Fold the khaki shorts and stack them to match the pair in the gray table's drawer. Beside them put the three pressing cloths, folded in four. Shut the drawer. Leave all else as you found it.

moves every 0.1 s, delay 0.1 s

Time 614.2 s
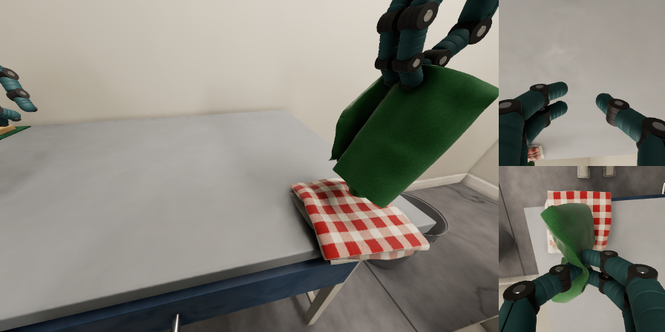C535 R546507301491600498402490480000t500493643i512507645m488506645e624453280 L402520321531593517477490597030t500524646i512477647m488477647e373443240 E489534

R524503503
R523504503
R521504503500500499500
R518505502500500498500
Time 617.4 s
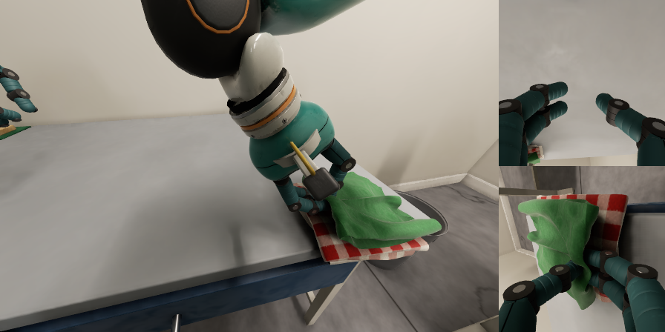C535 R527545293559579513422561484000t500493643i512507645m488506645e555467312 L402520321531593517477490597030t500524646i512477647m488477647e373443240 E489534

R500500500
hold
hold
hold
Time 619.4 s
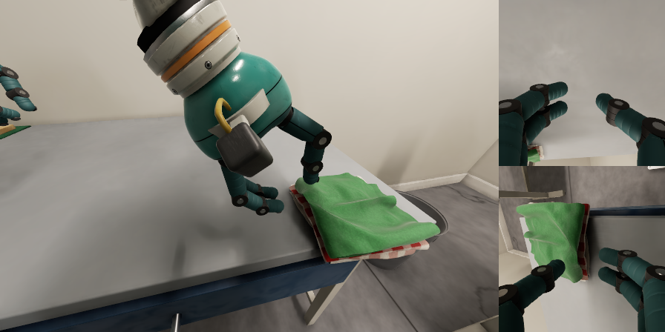C535 R513534288550586510416551483038t500472645i512527647m488527647e546454311 L402520321531593517477490597030t500524646i512477647m488477647e373443240 E489534

R499480497498500510500t500499500
R499481496498500510500
R500489498
R500497500
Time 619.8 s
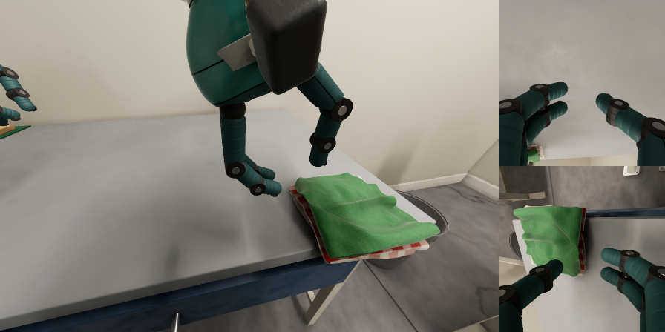C535 R513526287538592508410539481040t500471645i512528647m488528647e555449312 L402520321531593517477490597030t500524646i512477647m488477647e373443240 E489534

R499500500
R499500500500500500500
R500500500
hold
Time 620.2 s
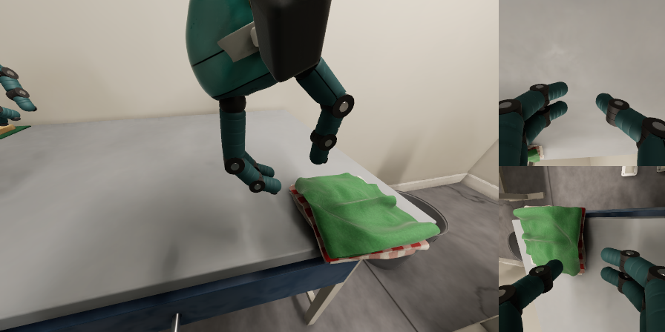C535 R513526287538592508410539481040t500471645i512528647m488528647e555449312 L402520321531593517477490597030t500524646i512477647m488477647e373443240 E489534

B498500500
B492501500
B483503500
B473505500
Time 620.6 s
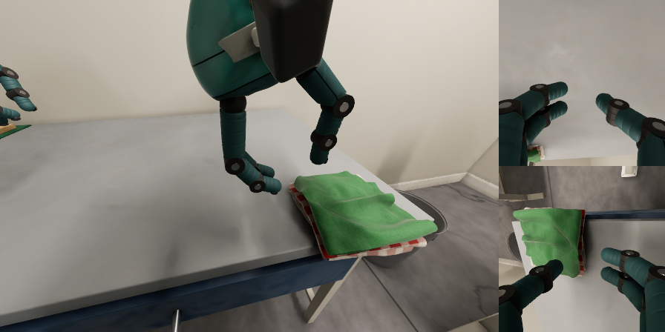C535 R513526287538592508410539481040t500471645i512528647m488528647e555449311 L402520321531593517477491597030t500524646i512477647m488477647e373443239 E489534

B464507500
B456508500
B450508501
B444509501
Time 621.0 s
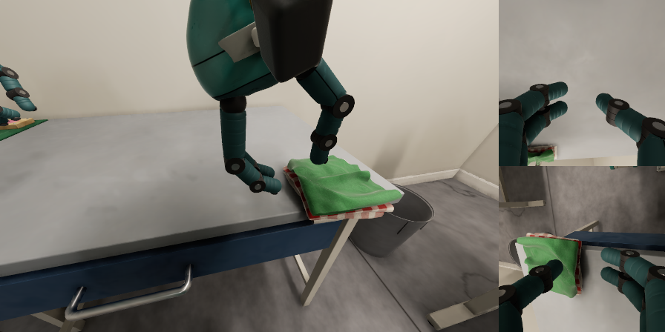C535 R513526287538592508410539481040t500471645i512528647m488528647e555449311 L402520321531593517477490597030t500524646i512477647m488477647e373443240 E489534

B440510500
B436511500
B433512500
B432512500
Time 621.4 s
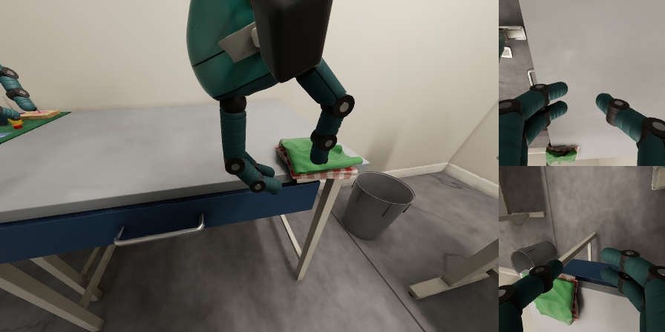C535 R513526287538592508410539481040t500471645i512528647m488528647e555449311 L402520321531593517477490597030t500524646i512477647m488477647e373443240 E489534

B433512500
B435511501
B437511501
B440510500
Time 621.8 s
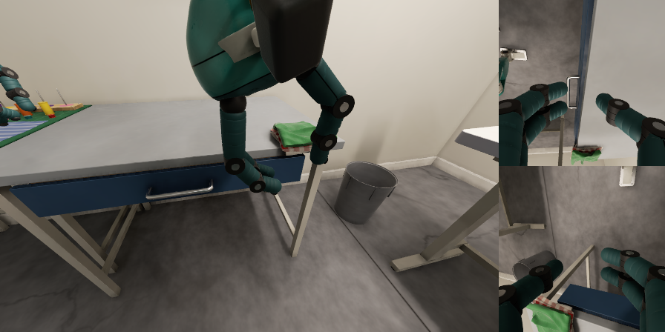C535 R513526287538592508410539481040t500471645i512528647m488528647e555449312 L402520321531593517477490597030t500524646i512477647m488477647e373443240 E489534

B446510500
B452508500
B459507500
B467506500
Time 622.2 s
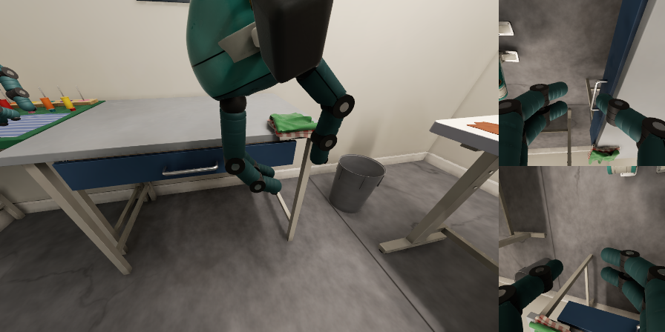C535 R513526287538592508410539481040t500471645i512528647m488528647e555449314 L402520321531593517477490597030t500524646i512477647m488477647e373443242 E489534

B476504501
B485502501
B493501500
hold
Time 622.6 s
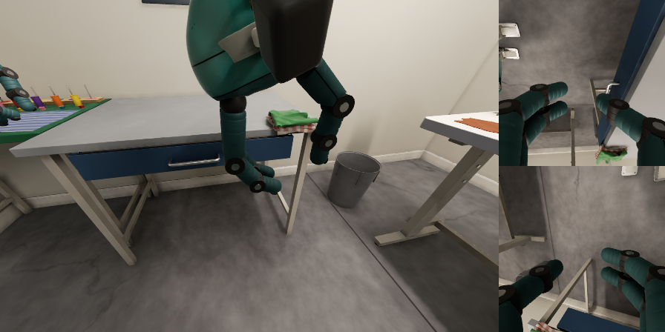C535 R513526287538592508410539481040t500471645i512528647m488528647e555449312 L402520321531593517477490597030t500524646i512477647m488477647e373443240 E489534

hold
hold
hold
hold
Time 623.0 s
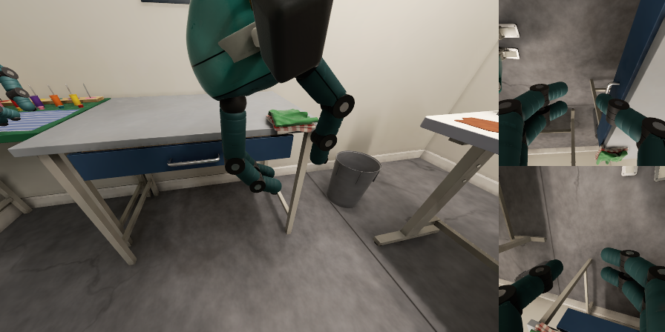C535 R513526287538592508410539481040t500471645i512528647m488528647e555449312 L402520321531593517477490597030t500524646i512477647m488477647e373443240 E489534

E503496
E514485
E524475
E524476
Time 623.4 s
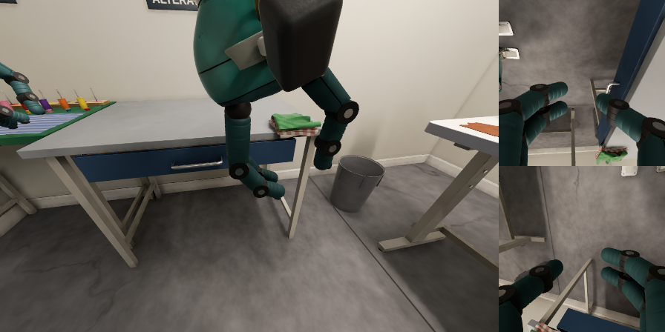C532 R515527286539592506409539485040t500471645i512528647m488528647e559450309 L407521325532593515481490598030t500524646i512477647m488477647e374444246 E491532

hold
hold
hold
hold
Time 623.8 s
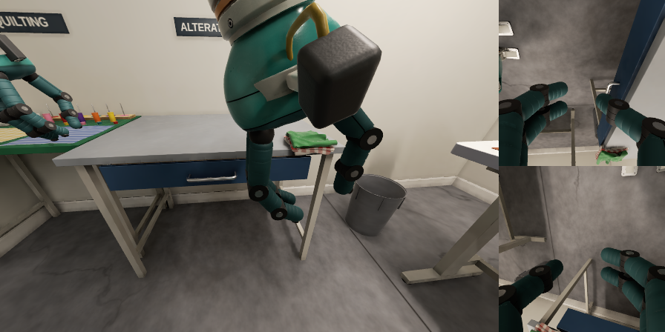C529 R518529285539592504409539490040t500471645i512528647m488528647e563451305 L412522330533593514486490599030t500524646i512477647m488477647e375445252 E494529

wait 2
R504500507501496501500t500498500i500502500m500501500 L507502504502501498500t500501500i500499500m500499500
R509500514502492502500t500492500i500508500m500508500 L514504508505503496500
R511500517502490503500t500492500 L518506510506503496500
R511500516503490503500 L520505510506503496500
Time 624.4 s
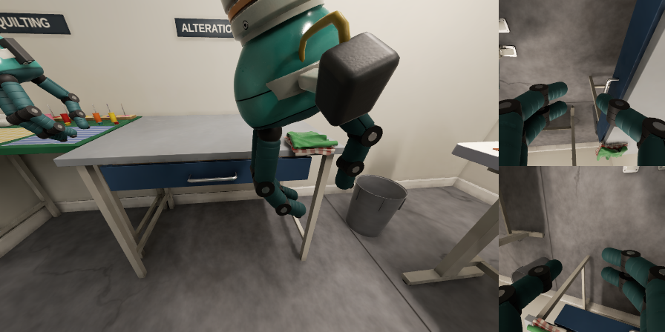C529 R521529289536593509409537484047t500467645i512532647m488531647e568451305 L416523332537591517489486598031t500524646i512476647m488476647e375447254 E494529

R511500516503491503500 L520505510506503495500
R511499516502491503500 L520506511507503495500
R511499517502490503500 L523507513508503495500
R511500516503490503500 L525507513508503495500
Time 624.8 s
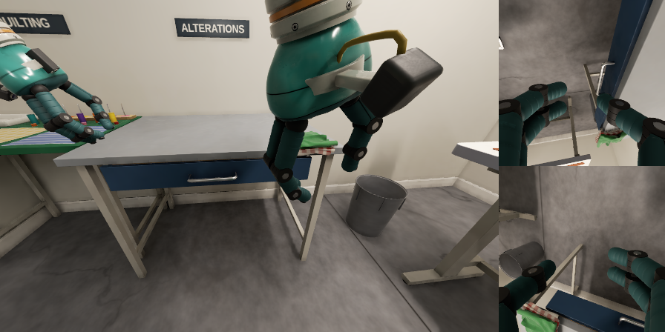C529 R525528296530594517410534472055t500463645i512536646m488536647e578449303 L425526337544587524492477597032t500525646i512476647m488476647e377450257 E494529

R511500516503490503500 L526507514509502494500
R511500517503490503500 L528508515510502494500
R511500517503491503500 L529509515511502495500
R511500516502491503500 L530509516512501495500
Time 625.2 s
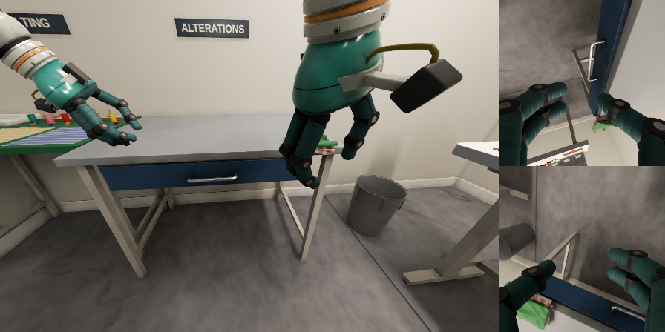C529 R530529304522594525414531460055t500463645i512536646m488536647e588449300 L437529344552579534493465593032t500525646i512476647m488476647e379456261 E494529

R511500516502490502500 L529510517513500495500
R511500516503490502500 L528511518513499495500
R510500517504490502500 L527512518513497496500
R510501517504490500500 L526513517513496497500
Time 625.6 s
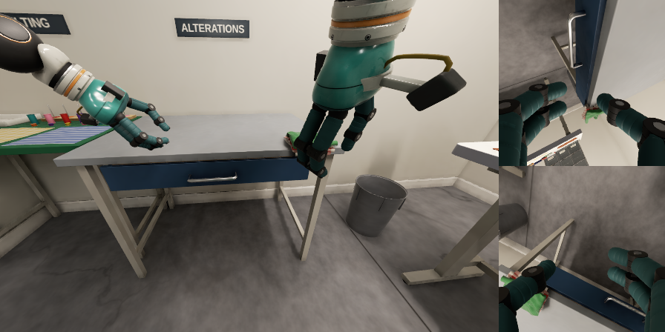C529 R534529311515594531419529449055t500463645i512536646m488536647e597449296 L450533352557567548489448585032t500525646i512476647m488476647e383462267 E494529

R510503517504490498500 L525515516513495498500
R510503517505490497500 L522516516512494499500e539479533
R510504518507489496500e507499496 L517516516512493501500e546480533
R510505517508489495500 L512518515511491504500e543491528
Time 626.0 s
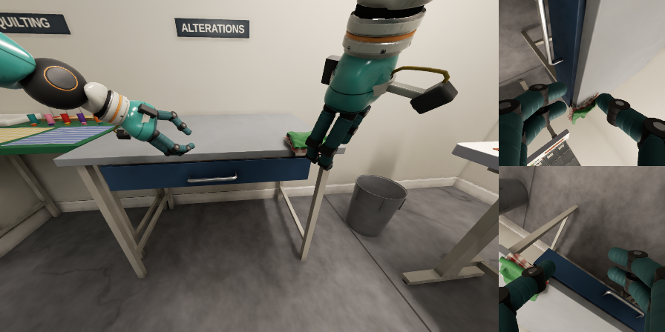C529 R539530319512591539429536439055t500463645i512536646m488536647e602449293 L461540359554555563482434573032t500525646i512476647m488476647e398457279 E494529

R509504517508489494500 L509519513510490505500e537502522
R509505517507488494500 L506522509508490506500e532511518
R509504518508488494500 L505521507507490507500e527514513
R510505518508489494500 L503523504505490508500e524518511
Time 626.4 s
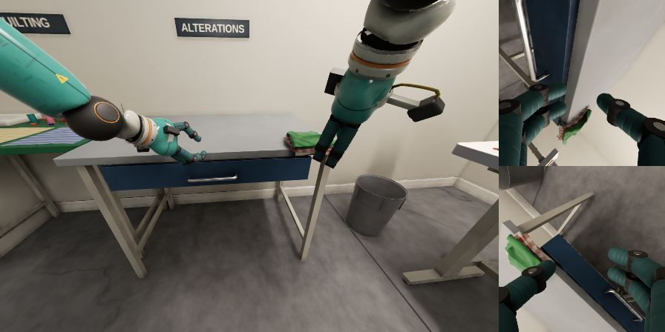C529 R543531327511585552444548433055t500463645i512536646m488536647e604450292 L464548364540549577478423560032t500525646i512476647m488476647e411460287 E494529

R510506518508489494500 L502523502504491509500e520518508
R510506518508489494500 L500522500503491509500e517519506
R510504518508489494500 L500519498502491509500e515517504
R510505517507488494500 L499520496501492509500e512518503
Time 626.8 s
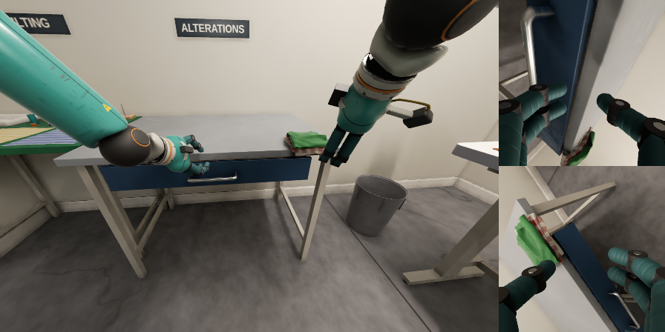C529 R547534335509577563461561431055t500463645i512536646m488536647e607452290 L464558365522549584481417553032t500525646i512476647m488476647e419469290 E494529

R509505517507488494500 L498517495501493509500e509518502
R510506518508489494500 L498517494500494509500e507518501
R510505518508489494500 L498514494500495508500e505516499
R510505518508488494500 L498514493499495507500e504516498
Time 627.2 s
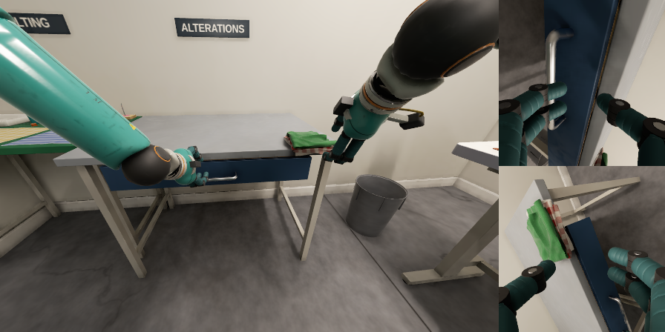C529 R551536343504569572479571433055t500463645i512536646m488536647e610454288 L463566363507550586487415551032t500525646i512476647m488476647e422476291 E494529

R510505518508488494500 L498512494499495507500e504514499
R510506518508489494500 L498511493499496507500e505512500
R510506518508489494500 L498510493499497507500
R509503517507489495500 L499507494499497506500
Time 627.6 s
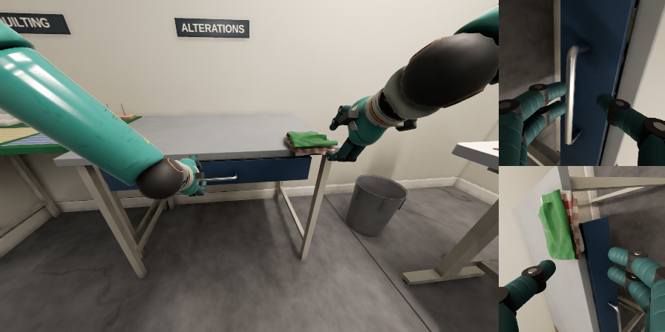C529 R555538352496560580497580440055t500463645i512536646m488536647e613457286 L462571360496552586493414551032t500525646i512476647m488476647e425481290 E494529

R507503510504493497500 L499506496
hold
L499500500500499500500
hold
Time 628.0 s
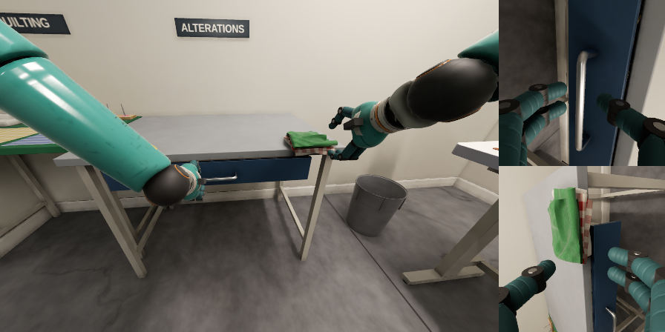C529 R557539355491556583506583445055t500463645i512536646m488536647e614458285 L462573359492552585495415552032t500525646i512476647m488476647e426482291 E494529

hold
hold
hold
L500500501
hold
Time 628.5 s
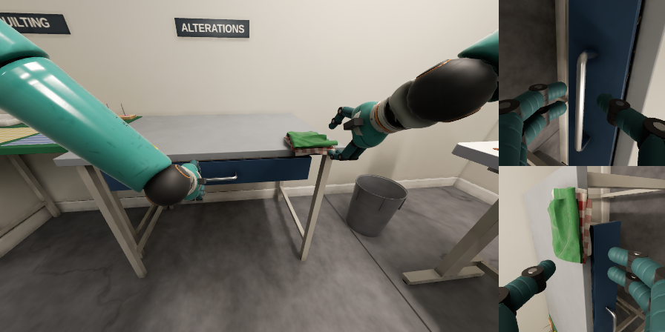C529 R557539355491556583505583445055t500463645i512536646m488536647e615458285 L462573359491552585495415552032t500525646i512476647m488476647e426482291 E494529

hold
hold
L500503506
L499507512i500501500m500501500
L499508513
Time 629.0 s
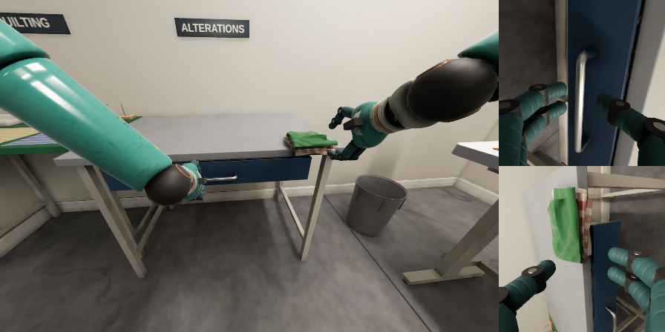C529 R557539355491556583505583445055t500463645i512536646m488536647e614458285 L461574361491552585495415552032t500525646i512476647m488476647e427484290 E494529

L499507513t500497500i500504500m500504500
L499508514t500494499i500504499m500504499
L499509514t500496500i500503500m500504500
L499507512t500495500i500505500m500506500
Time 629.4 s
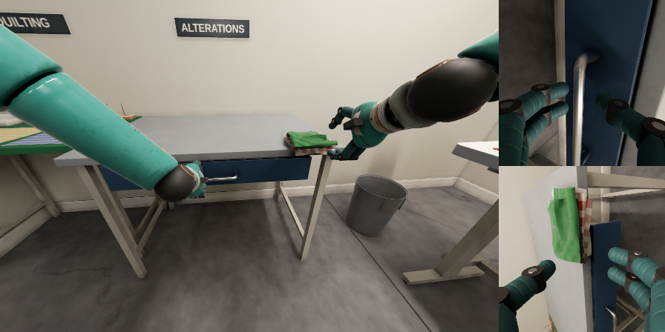C529 R557539355491556583505583444055t500463645i512536646m488536647e614458285 L461578367491552585495415552025t500521645i512480646m488479647e430488290 E494529

L499504508t500496500
L499502504t500496499i500503499m500503499
L500501501t500488496i500509497m500509497
Lt500497499i500503499m500503499
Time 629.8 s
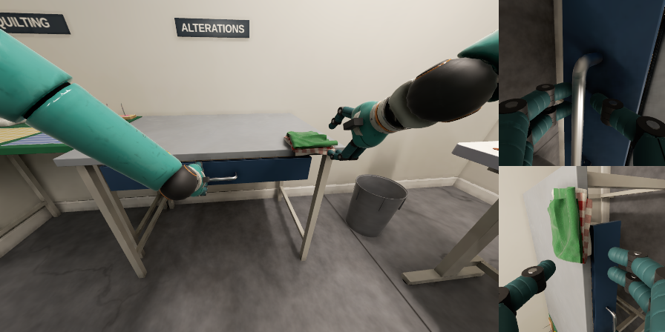C529 R557539355491556583505583445055t500463645i512536646m488536647e614458285 L460579370491552585494415552015t500516645i512484646m488484646e431490289 E494529

Lt500494498i500505499m500506499
Lt500503501i500498501m500498501
Lt500495499i500503499m500503499
Lt500503502i500499501m500498501
Lt500498500i500502500m500502500
Lt500502502i500500502m500500502
Lt500497499i500502499m500502499
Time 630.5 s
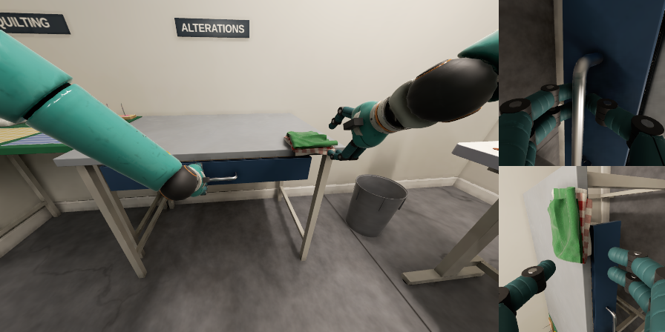C529 R557539355491556583505583445055t500463645i512536646m488536647e614458285 L461579370491552585495415552005t500511645i512488646m488489646e431490289 E494529

Lt500488495i500508497m500509497
Lt500499500i500501500m500502500
Lt500494497i500506498m500506498
Lt500488493i500511495m500511495
Lt500480488i500517492m500517491
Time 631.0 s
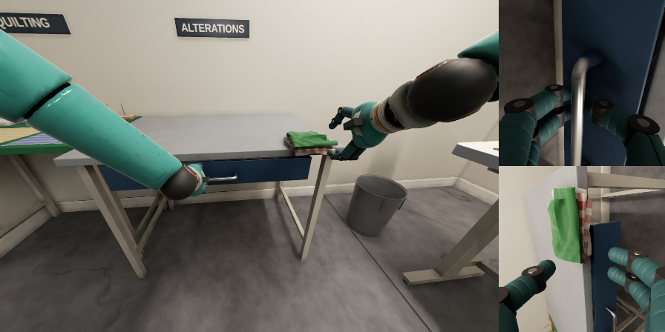C529 R557539355491556583505583444055t500463645i512536646m488536647e614458285 L461579370491552585495415552000t500505642i512493644m488494645e431490289 E494529

hold
hold
Lt500484491m500514493
hold
Li500514493
